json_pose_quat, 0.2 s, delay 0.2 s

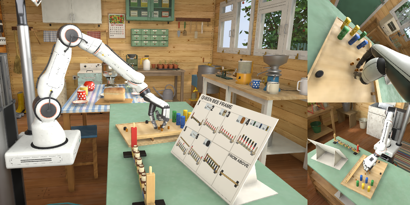R 629 109 29, -4 -17 -98, 98 -20 0, 4, tips 22 48 176, 23 85 177, 9 62 105, -14 57 93, -31 56 84. Base. Camera 386 -1229 486, 15 96 -23, 99 -15 1
{"arm": {"position": [0.629, 0.109, 0.029], "rotation": [0.054, 0.773, 0.628, -0.068], "gripper": 0.004, "thumb": [0.022, 0.048, 0.176], "index": [0.023, 0.085, 0.177], "middle": [0.009, 0.062, 0.105], "ring": [-0.014, 0.057, 0.093], "little": [-0.031, 0.056, 0.084]}, "base": [0.000, 0.000, 0.000]}

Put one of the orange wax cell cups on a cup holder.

{"arm": {"position": [0.630, 0.109, 0.030], "gripper": 0.002, "thumb": [0.021, 0.049, 0.177], "index": [0.022, 0.083, 0.178], "middle": [0.009, 0.062, 0.106], "ring": [-0.014, 0.057, 0.094], "little": [-0.030, 0.056, 0.084]}}
